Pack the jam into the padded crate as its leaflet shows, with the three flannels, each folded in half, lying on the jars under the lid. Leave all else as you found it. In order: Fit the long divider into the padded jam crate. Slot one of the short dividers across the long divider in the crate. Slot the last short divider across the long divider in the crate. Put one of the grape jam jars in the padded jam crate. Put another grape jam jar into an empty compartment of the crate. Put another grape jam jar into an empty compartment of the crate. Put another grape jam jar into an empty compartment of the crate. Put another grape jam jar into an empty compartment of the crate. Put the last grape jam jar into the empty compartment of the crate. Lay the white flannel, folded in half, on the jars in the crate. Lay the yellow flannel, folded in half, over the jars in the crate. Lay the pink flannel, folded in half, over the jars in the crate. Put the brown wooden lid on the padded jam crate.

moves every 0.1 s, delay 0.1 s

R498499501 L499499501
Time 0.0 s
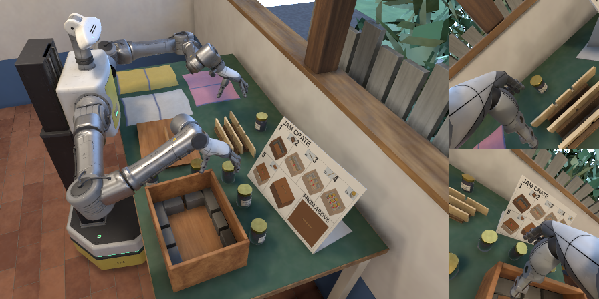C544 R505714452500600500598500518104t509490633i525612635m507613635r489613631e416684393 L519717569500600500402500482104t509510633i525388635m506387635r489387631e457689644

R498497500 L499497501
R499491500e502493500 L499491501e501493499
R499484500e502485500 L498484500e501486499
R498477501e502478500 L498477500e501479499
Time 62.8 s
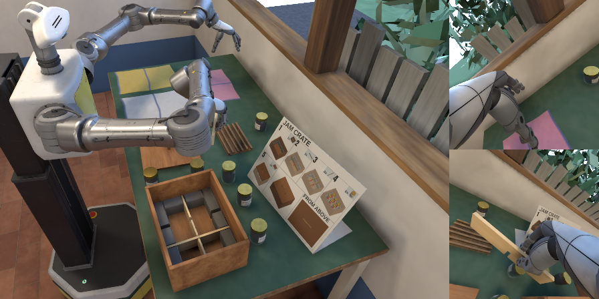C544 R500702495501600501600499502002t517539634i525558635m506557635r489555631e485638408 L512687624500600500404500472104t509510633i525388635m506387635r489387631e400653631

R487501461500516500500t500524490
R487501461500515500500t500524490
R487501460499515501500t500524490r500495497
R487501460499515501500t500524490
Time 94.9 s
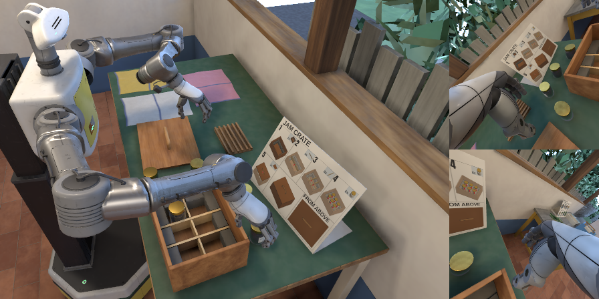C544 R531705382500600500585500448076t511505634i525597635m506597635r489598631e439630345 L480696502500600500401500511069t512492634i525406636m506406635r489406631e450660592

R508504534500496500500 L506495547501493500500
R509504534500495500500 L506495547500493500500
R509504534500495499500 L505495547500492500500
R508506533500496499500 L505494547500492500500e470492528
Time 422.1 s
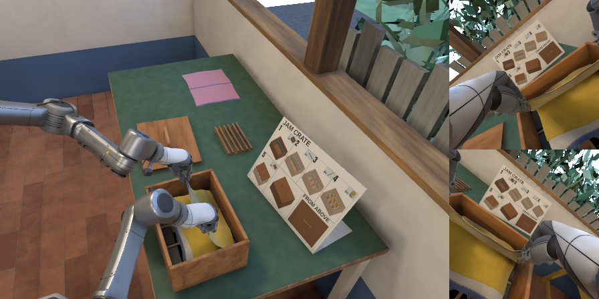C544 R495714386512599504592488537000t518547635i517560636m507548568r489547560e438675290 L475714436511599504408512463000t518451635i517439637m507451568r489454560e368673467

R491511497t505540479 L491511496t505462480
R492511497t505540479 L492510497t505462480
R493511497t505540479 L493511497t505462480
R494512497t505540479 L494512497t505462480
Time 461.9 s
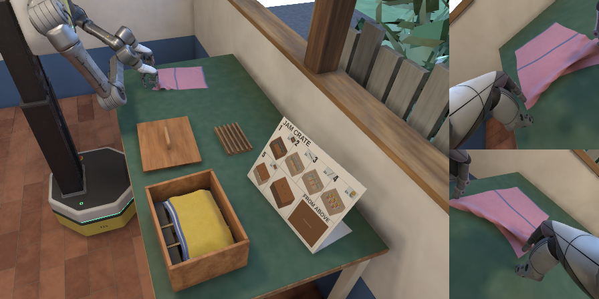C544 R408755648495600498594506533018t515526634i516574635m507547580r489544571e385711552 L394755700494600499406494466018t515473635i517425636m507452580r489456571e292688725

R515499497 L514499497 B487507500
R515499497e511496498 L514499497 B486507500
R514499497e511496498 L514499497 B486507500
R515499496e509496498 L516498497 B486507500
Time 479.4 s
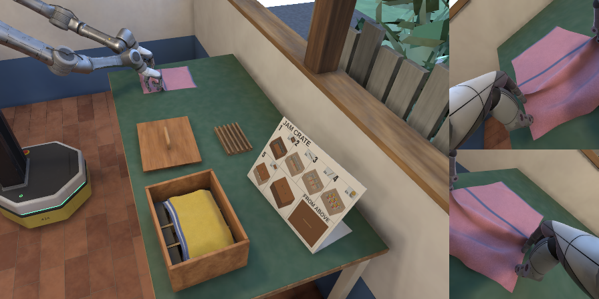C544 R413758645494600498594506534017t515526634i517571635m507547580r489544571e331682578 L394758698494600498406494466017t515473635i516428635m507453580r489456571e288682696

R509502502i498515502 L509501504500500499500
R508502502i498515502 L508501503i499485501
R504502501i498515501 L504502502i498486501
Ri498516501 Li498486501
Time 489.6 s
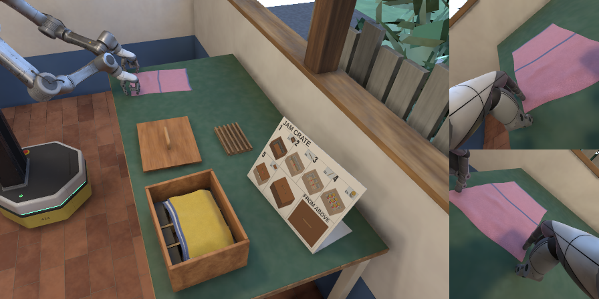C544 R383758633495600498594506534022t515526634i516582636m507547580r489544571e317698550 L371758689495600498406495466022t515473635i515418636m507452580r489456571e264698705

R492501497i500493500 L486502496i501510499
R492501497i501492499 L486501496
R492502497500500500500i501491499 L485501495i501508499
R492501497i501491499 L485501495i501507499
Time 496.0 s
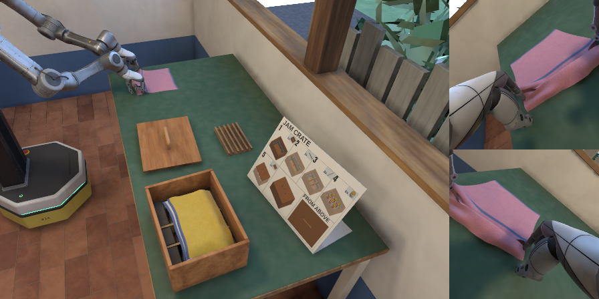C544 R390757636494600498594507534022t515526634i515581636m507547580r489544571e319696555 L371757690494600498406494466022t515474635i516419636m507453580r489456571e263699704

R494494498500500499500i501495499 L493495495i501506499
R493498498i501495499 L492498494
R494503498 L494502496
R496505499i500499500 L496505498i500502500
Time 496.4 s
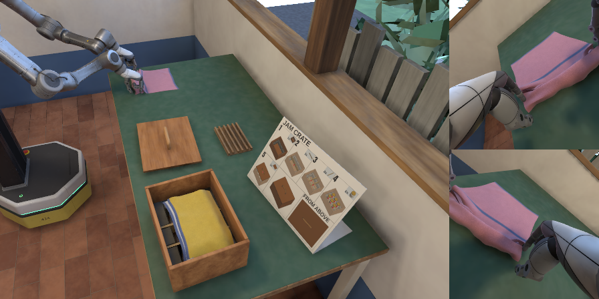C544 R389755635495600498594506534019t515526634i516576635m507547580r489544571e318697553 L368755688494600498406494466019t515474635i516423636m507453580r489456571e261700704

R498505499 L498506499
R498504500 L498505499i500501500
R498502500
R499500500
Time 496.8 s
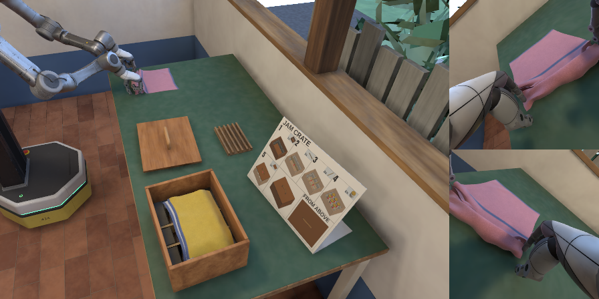C544 R388758635495600497594506534019t515526634i517576635m507547580r489544571e317698553 L367758688494600498406494466019t515474635i516425636m507453580r489456571e260701704

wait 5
R499500500 L499500500
R499501500
R499501500
R498502499 L499501500
hold
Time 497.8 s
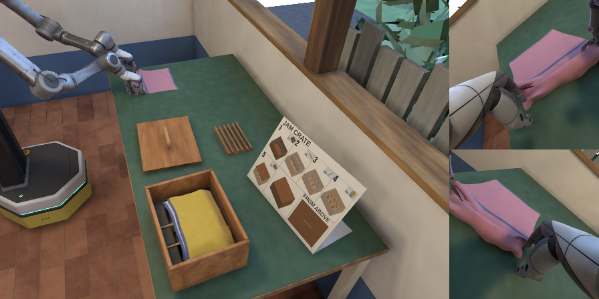C544 R388758635495600498594506534019t515526634i516575635m507547580r489544571e317698554 L367758688494600498406494466019t515474635i516425635m507453580r489456571e260701704

hold
Li499501500
hold
Ri500499500
R496502498i500499501 L496501499
R490502495 L491501498
R484502492 L485501497
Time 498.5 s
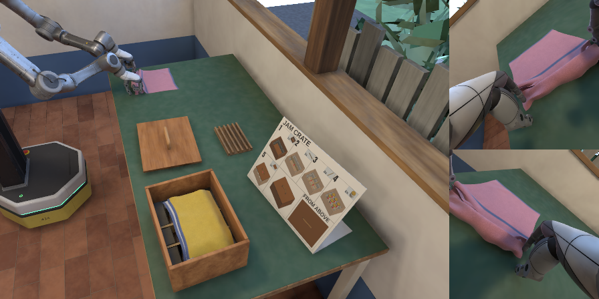C544 R388758635495600498594505534019t515526634i516576635m507547580r489544571e317698553 L367758688495600498406494466019t515474635i516424636m507453580r489456571e260701704

R480502490i500494499 L481501496
R478502490i500492499 L480501495i501504499
R478501491i500492499 L480501494i501505499
R479500492500500502500i500494499 L480500493i501505499
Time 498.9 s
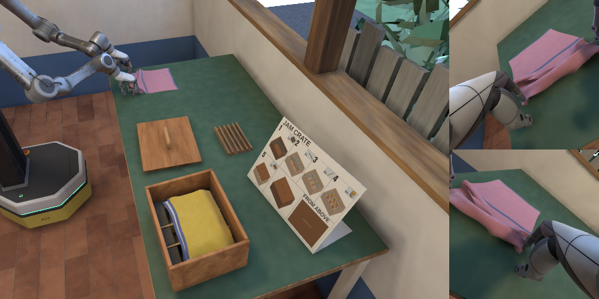C544 R381758632496600498594505534020t515526634i516577636m507547580r489544571e312701548 L361758686495600498406495466020t515474635i515423636m507452580r489456571e254704704

R480500492 L480500493
R481500493 L481500493
R483500494 L483500493
R486500495i500502500 L486500495
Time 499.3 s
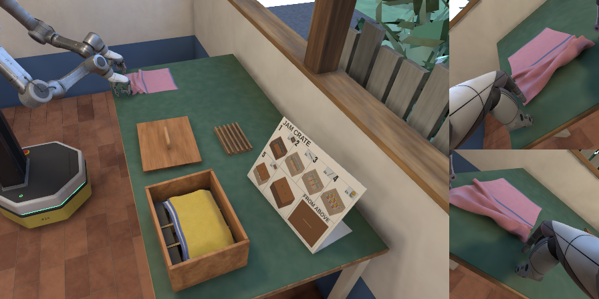C544 R372758629494600499594506534017t515526634i516572635m507547580r489544571e308703544 L353758683495600498406494466018t515473635i516426635m507453580r489456571e247707704

R490500496i500502500 L490500496
R494500497i500503500 L494501498i500501500
hold
R498501499
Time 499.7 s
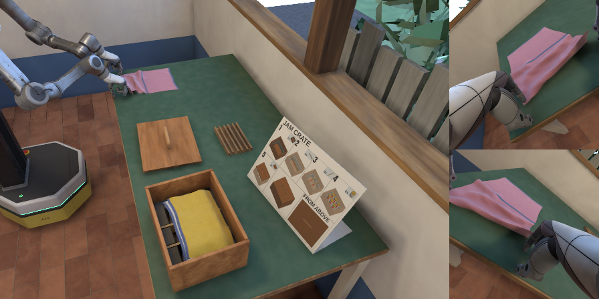C544 R368758627494600499594506534019t515526634i516575635m507547580r489544571e305704541 L349758682495600498406494466018t515473635i516425635m507453580r489456571e244708704

Li500502500
hold
Ri501499500
R500497500t499496500i500503500 L499497500500500500500t499503499i500499500
R501491501499500499500t499492500i501508500 L500491500t499507499i500494500
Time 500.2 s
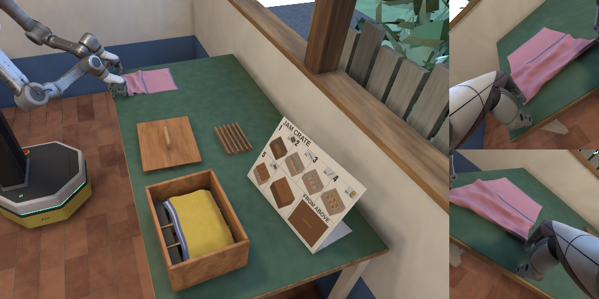C544 R368758627494600498594506534019t515526634i516577635m507547580r489544571e305704541 L349758682495600498406494466019t515474635i516425635m507453580r489456571e244708704

R505486503500500498500t498489500i500511500 L504486502501500499500t498510499i500489500
R510486505t498489500i500511500 L511486505501500498500t498511500i500488500
R515489507500500499500t498489500i499510500 L516490507t498511500i500489500
R518494509500500499500t499492500i500507500 L520494507500500499500t498509500i500491500
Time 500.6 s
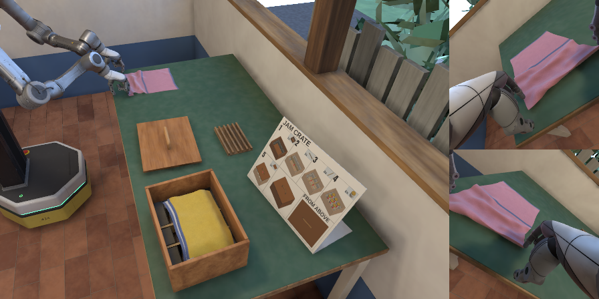C544 R371753629496600498594504534037t513514634i516589635m507547580r489544571e307703542 L352753683497600499406496466036t513485634i516413635m507453580r489456571e246707705

R520497509500500498500i500504500 L521497508
R520498509501500498500 L521498508501499499500
R519498509 L520498507501500498500
R519498509e513492513 L520497507
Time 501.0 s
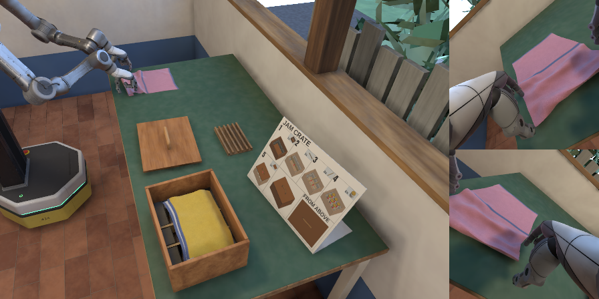C544 R380753633498600499594503534046t512508634i516594635m507547580r489544571e311701547 L361753686497600499406497466046t512492634i516406635m507453580r489456571e253705704

R519497508500500498500e514491513 L520498508500500498500
R520498508 L521497508
R519498509501500498500 L521498507
R519497509 L521497507501500498500e520489499
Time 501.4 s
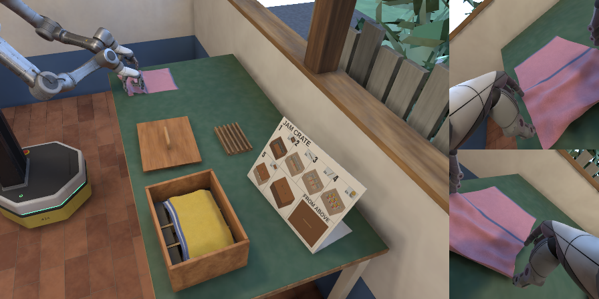C544 R389752636499600498594501534047t512508634i516594635m507547580r489544571e317698553 L371752690499600499406499466047t512492634i516406635m507453580r489456571e260701704

R519498508 L520498508e520489499
R520498508501500499500 L520498509e519489498
R519499509501500498500 L520499507500500498500e520489495
R517502508 L519501507e518490494
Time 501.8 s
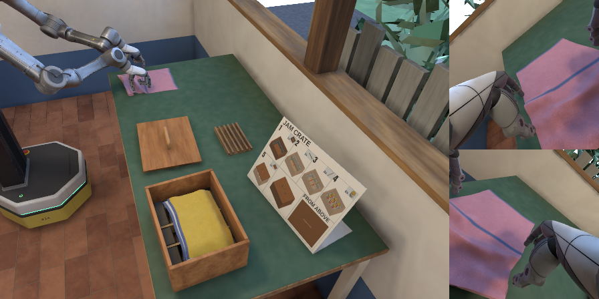C544 R398752640500600500594500534047t512508634i516594635m507547580r489544571e321695559 L380752693500600500406500466047t512492634i516406635m507453580r489456571e268697703

R513504506 L514504505501500499500e516492493
R508508503 L509508504501500499500
R505508502 L505508502
R502506501500500498500 L502506501
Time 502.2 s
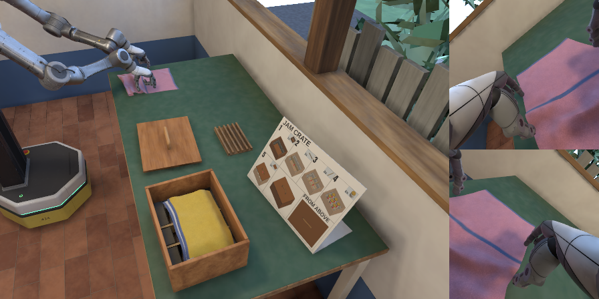C544 R403755642501600500594499534047t512508634i516594635m507547580r489544571e323693564 L386755695501600501406501466047t512492634i516406635m507453580r489456571e274694701

R500503500 L500503500
hold
hold
hold
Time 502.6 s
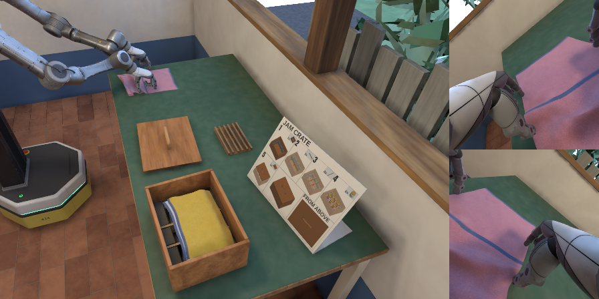C544 R404756642502600500594498534047t512508634i516594635m507547580r489544571e323693566 L386756695502600501406502466047t512492634i516406635m507453580r489456571e275694700

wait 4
R499499500500502500500 L499499499
R499499501500503500500 L500500499
R499499501500503500500 L500500499
R499500501500503500500 L499500499
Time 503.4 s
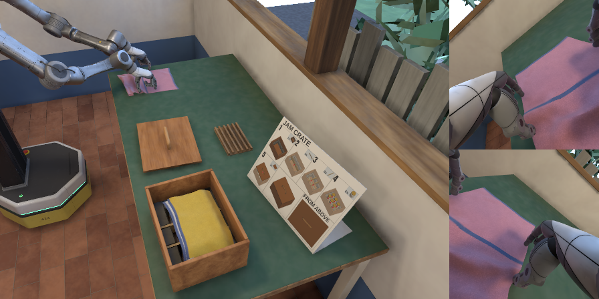C544 R404756643502600500595498531047t512508634i516594635m507547580r489544571e322693566 L387757695502600501406502466047t512492634i516406635m507453580r489456571e275694699

R498500501500503500500 L499500499
R498499501500503500500 L499501499
R498499501500503500500 L499501499
R499500501500503500500
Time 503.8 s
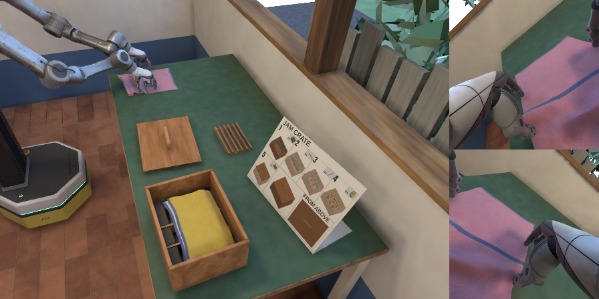C544 R404757643502600500596498527047t512508634i516594635m507547580r489544571e322693568 L387757695502600501406502466047t512492634i516406635m507453580r489456571e275694699

R499500501500503500500 L499500500
R499500501500503500500 L499501500
R498501501
R498503500500501499500 L499500500
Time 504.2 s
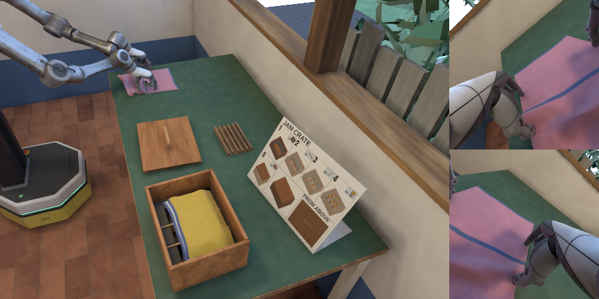C544 R404757644502600500597498523047t512508634i516594635m507547580r489544571e321694570 L387758695502600501406502466047t512492634i516406635m507453580r489456571e275694699

L499500500
hold
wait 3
R500500500
R500501500 L499500499
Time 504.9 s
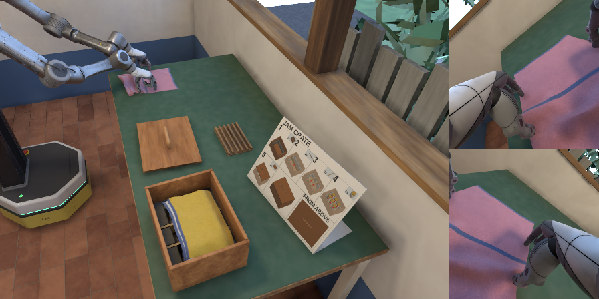C544 R403758644502600500597498522046t512508634i516594635m507547580r489544571e321694571 L387758695502600501406502466047t512492634i516406635m507453580r489456571e275694698

R499501499 L499502499
L499502500
R499502499 L499502500
hold
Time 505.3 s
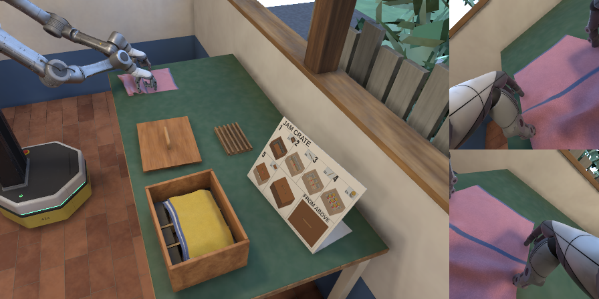C544 R404758644502600500597498522047t512508634i516594635m507547580r489544571e321694571 L387759695502600501406502466047t512492634i516406635m507453580r489456571e275694698

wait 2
Rt500502500i500497500 Lt501496500i500503500
Rt501506500i500493500 Lt501493500i500507500
Rt502509500i500490500 Lt502489501i500510500
Rt502511500i500489500 Lt502488501i500512500
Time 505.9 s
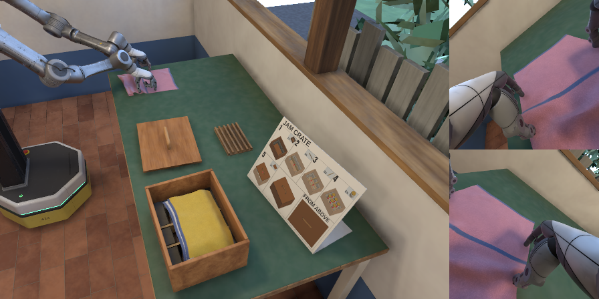C544 R404758644502600500597498522045t512508634i516591635m507547580r489544571e321694571 L387759695501600501406502466046t512492633i516408635m507453580r489456571e276694698

Rt500499500i500489500 Lt500500501i500512500
Ri500489500 Lt500502500i500512500
Rt500508500i500494499 Lt500496499i501505499
Rt502525498i502482495m500500497r500500497 Lt501480498i502518496m500500497r500500498
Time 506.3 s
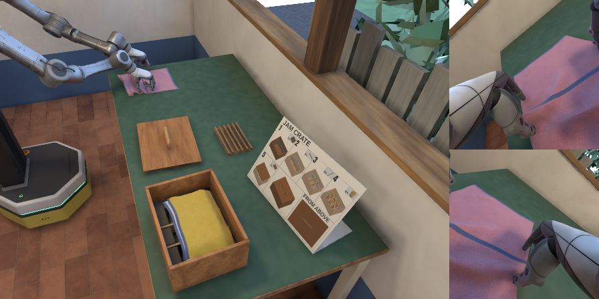C544 R403758644502600500597498522038t512508634i516578636m507547580r489544571e321694571 L387758695501600501406502466040t512492634i516419636m507453580r489456571e276693698

R498502499t504540493i505470489 Lt503464494i505530490r500500497
Rt504542491i505472489m500500496r500500497 Lt504459492i505533488m500500496r500500497
R501502500t503532490i503479491m500500497r500500497 Lt503465490i503523490m500500497r500500497
Rt498491503i496517507m500500503r500500503 Lt501480493i502514495m500500497r500500497
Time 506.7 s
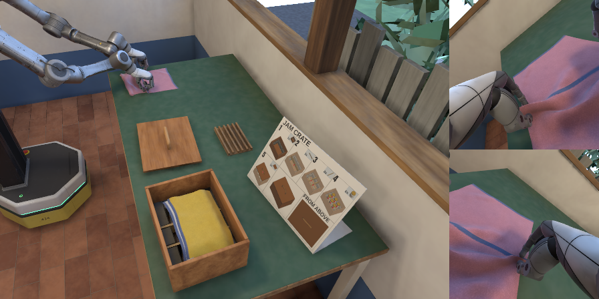C544 R403759644502600500597498522000t517536631i521552628m507547577r489544568e321694571 L387759695501600501406502466000t516464631i520448627m507453577r489456568e276694698

Rt499503500i497506504m500500502r500500501 Lt500483495i500512497m500500497r500500497
R499501500t500514496i499495499m500500498r500501498 Lt500485495i499509497m500500497r500499497
Rt500512497i501489496m500500497r500500497 L498502499t501480493i502511495m500500497r500499497
Rt501518494i503485493m500500497r500500497 Lt501478492i502512494m500500497r500499497
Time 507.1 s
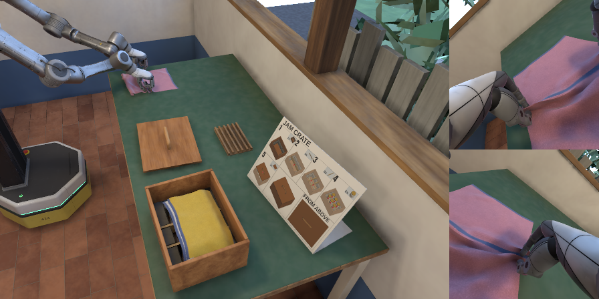C544 R404759644502600500597498522000t517537631i519557631m507547577r489544568e321694571 L387759695502600501406502466000t516466632i520450629m507452573r489456565e276694698

R499501499t501517493m500500497r500501497 L498503500t501478491m500500497r500499497
R499502499t500512495i501490495r500501497 Lt501478491i502514493m500500497
Rt499506498i497495498m500500497r500501497 Lt501479491m500499498r500499499
R500502500t498501500i496500500m500500497r500501497 Lt501481493i501511494m500499498r500499499
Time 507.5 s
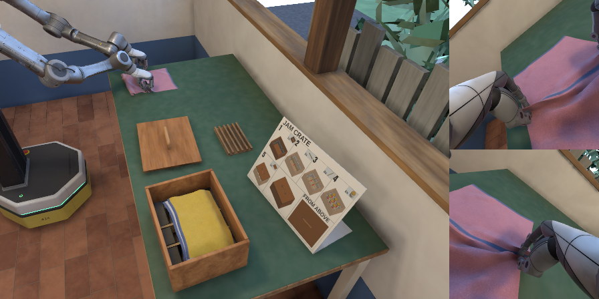C544 R403759644503600500597497522000t517540631i522555631m507547573r489545564e321694571 L387759695502600501406502466000t516465632i520449629m507452569r489455561e276694698

Rt498498501i498502501m500500497 Lt500485495i501508497
Rt499497502i499503502m500500497r500501498 Lt500489497i500505499
Rt498495502i499504502m500501498r500501500 Lt499493498i499502500
Ri499504502m500501501r500500501 Lt499497499i499499501
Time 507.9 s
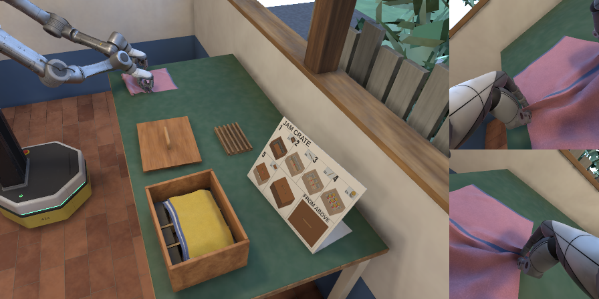C544 R404759644503600500597497522000t517539631i518558632m507547569r489546561e321694571 L387759695502600501406502466000t516465632i519448630m507451567r489454560e276694698

Rm500500503r500499503 Lt499500500i499497502
Rt498494502i499504501m500499505r500498504 Lt499502501i499495503
Rm499499504r500499504 Lt498504501m500500501r500500501
Ri499504501m499500504r500499504 Lm500501503r500501502
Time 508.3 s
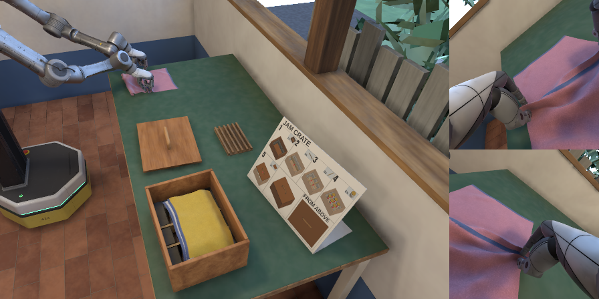C544 R404759644503600500597497523000t517539632i518559634m507547572r489545564e321694571 L387759695502600501406502466000t516464632i518445633m507451567r489454560e276694698

R498503499m500500503 Lt499505502m500501504r500501504
Rt498493502m500500503r500499502 Li499496502m500501505r500501504
R498502499t498492502i499504501r500500502 Lt499497500i500504499m500500505r500501504
R498500499t498488502i499510502m500500502r500500502 Lt501485495i503516493m500500502r500501502
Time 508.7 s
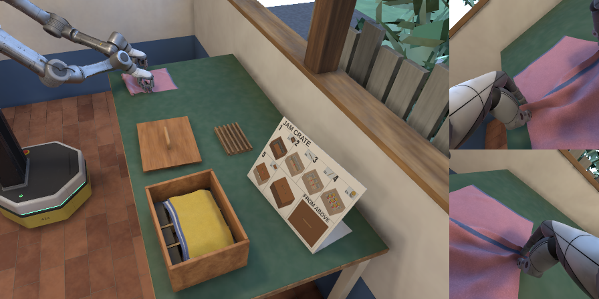C544 R404759644503600500597497523000t517539632i518561634m507547576r489544568e321694571 L387759695502600501406502466000t516464632i518444633m507453571r489455564e276694698

R498497499500501501500t497484502i499516502m500500502r500500503 Lt503472488i506527485m500500499r500500499
R499496500t497485502i499516501m500500502 Lt503471487i506527484m500500497r500499497
R500495500t498488501i499512500m500500502 Lt503471487m500500497
R501494501500499500500t499496500i499505500 Lt503471487i506528484m500500497r500499497
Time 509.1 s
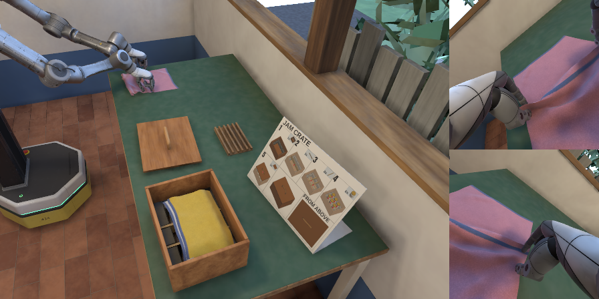C544 R403758644502600500598498522019t514525634i517575636m507547579r489544571e321694571 L387759695502600501406502466000t517463632i519447633m507453572r489455564e276694698

R502494500i500501500 Lt503470487i506529484m500500497
R503495501t500501500 Lt503470487m500499498r500499498
R503495501 Lt503469487i506530483m500499498
R503495501500499500500 L498503500t504468486i507531483
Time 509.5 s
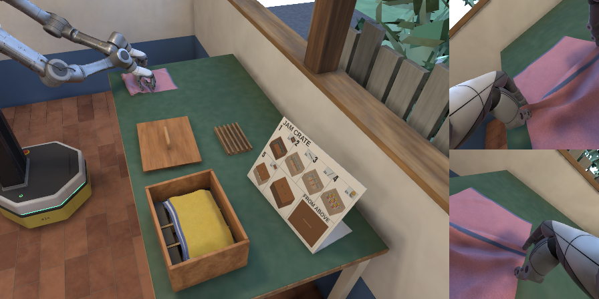C544 R404756644502600500597498522026t514521634i516580636m507547580r489544571e322693571 L387759695502600501406502466000t516463632i519447634m507452569r489454561e276694698

R503495501 Lt504467486
R503495501 Lt504466485i507531482
R502496500 Lt504465485i507532482
Lt504464484i507532481
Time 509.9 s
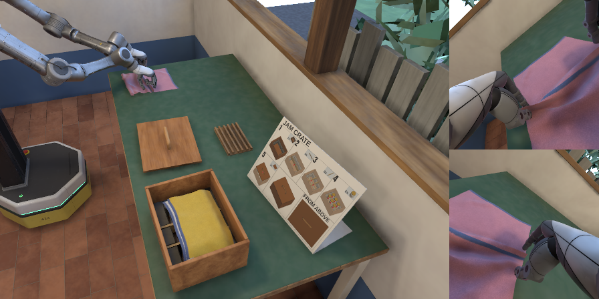C544 R406754645502600500597498523025t514522634i516580636m507547580r489544571e323692572 L387759694502600501406502466000t516465633i519449634m507451568r489453561e276694698

Lt504464485
Lt505461483i507533479
Lt505461483
Lt505461483
R499499500500499500500 Lt505461483
Lt505461483
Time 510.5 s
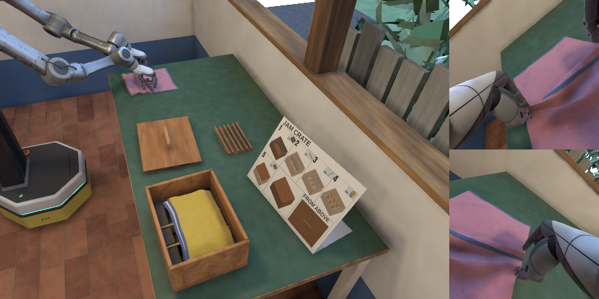C544 R406754645502600500597498523025t514522634i516580636m507547580r489544571e323692572 L387759694502600501406502466000t516465634i519449634m507451568r489453561e276694698

Lt505461483
Lt505461482
Lt505461482
Lt505461482i507535478
R500500501 Lt505461482
Lt505461482
Lt505461482
Lt505461482
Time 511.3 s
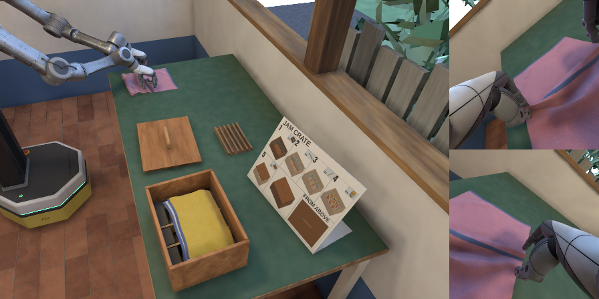C544 R407754645502600500597498524025t514522634i516580636m507547580r489544571e323691572 L387758694502600501406502466000t516464634i519448635m507451568r489453561e276694698

Lt505461482
Lt505461482
Lt505461482
Lt505461482
Lt505461482
Lt505461482
Lt505461482
Lt505461482
Lt505461482
Lt505461482
Lt505461482
Lt505461482
Lt505461482
Lt505461482
Lt505461482
Lt505461482
Lt505461482
Lt505461482
Lt505461482
Lt505461482
Lt505461482
Lt505461482
Lt505461482
Lt505461482
Lt505461482
Lt505461482
Lt505461482
Lt505461482
Lt505461482
Lt505461482
Lt505461482
Lt505461482
Lt505461482
Lt505461482
Lt505461482
Lt505461482
Lt505461482
Lt505461482
Lt505461482
R499500500t500498500i500502500 Lt505461482
R499502500t499496500i500504500 Lt505461482
R498504499 Lt505461482
R498505499500500499500 Lt505461482
R498505500 Lt505461482
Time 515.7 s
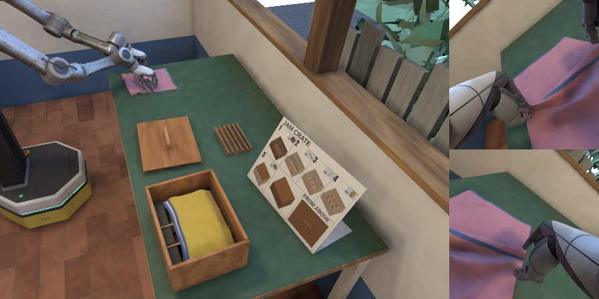C544 R406755645502600500597498524030t513519634i516583636m507547580r489544571e323692572 L387758694502600501406502466000t516464634i519448635m507451568r489453561e276694698

R498506500 Lt505461482
R499506500 L498504501t505461482
R499505500 Lt505461482
R499504500 Lt505461482
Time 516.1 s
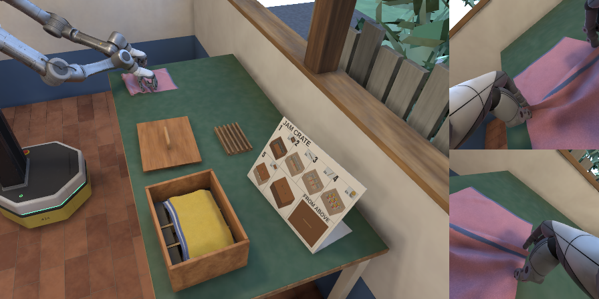C544 R406758644502600500597498524031t513518634i516584636m507547580r489544571e322692572 L387758694502600501406502466000t516464634i519448635m507451568r489453561e276694698

Lt505461482
Lt505461482
L498504501t505461482
Lt505461482
Lt505461482
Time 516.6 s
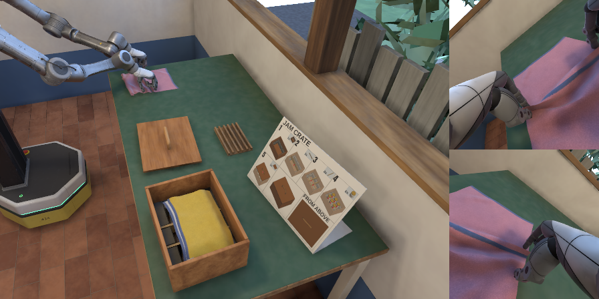C544 R406758644502600500597498524031t513518634i516584636m507547580r489544571e322692573 L387758694502600501406502466000t516464634i519448635m507451568r489453561e276694698

Lt505461482
Lt505461482
Lt505461482
Lt505461482
Lt505461482
R499502500t500501500 Lt505461482
Lt505461482
R499501500 Lt505461482
Lt505461482
Lt505461482
Lt505461482
Lt505461482
Lt505461482
Lt505461482
Lt505461482
Lt505461482
Rt500502500i500499500 Lt505461482
R500501500t501505500i500495500 Lt505461482
R501501501 Lt505461482
R502501501i500494500 Lt505461482
R503501501t500501500i500494500 Lt505461482
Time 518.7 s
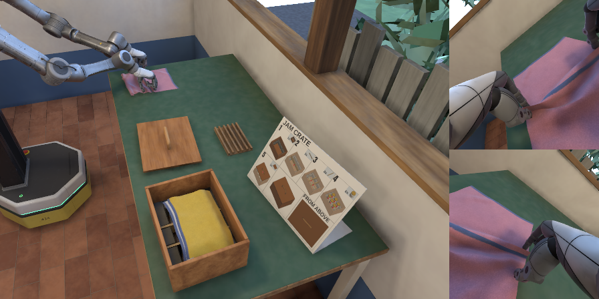C544 R406758645502600500597498524030t513518634i516580636m507547580r489544571e322692573 L387758694502600501406502466000t516464634i519448635m507451568r489453561e276694698

R503501501t500501500i500494500 Lt505461482
R503501501i500494500 Lt505461482
R503501500i500494500 Lt505461482
R503501500t500503500i500494500 Lt505461482
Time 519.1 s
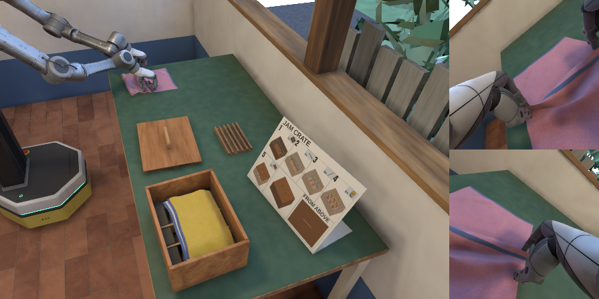C544 R407758645502600500597498524030t513514634i517573636m507547580r489544571e323691575 L387758694502600501406502466000t516464634i519448635m507451568r489453561e276694698

R503501500i500494500 Lt505461482
R503501500t501503500i501494500 Lt505461482
R503500500i501493500 Lt505461482
R503501500t501503500i501493500 Lt505461482
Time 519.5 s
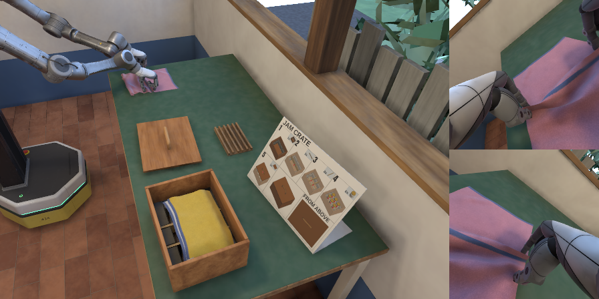C544 R409758645502600500597498524029t512512635i517566636m507547580r489544571e323691576 L387758694502600501406502466000t516464634i519448635m507451568r489453561e276694698

R503501500i500493500 Lt505461482
R503501500i501493499 Lt505461482
R503501500i501492499 Lt505461482
R503500500i501493498 Lt505461482
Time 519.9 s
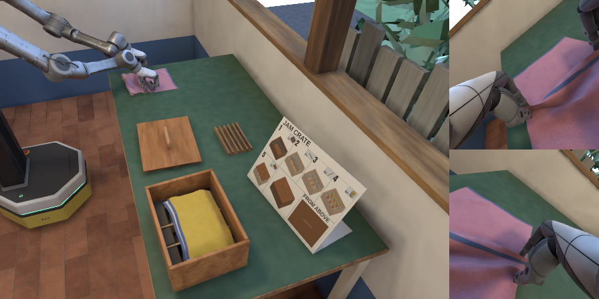C544 R410758646502600500597498524026t512510634i517559636m507547580r489544571e324690577 L387758694502600501406502466000t516464634i519448635m507451568r489453561e276694698

R503500500 Lt505461482
R503500501 Lt505461482
Lt505461482
Lt505461482
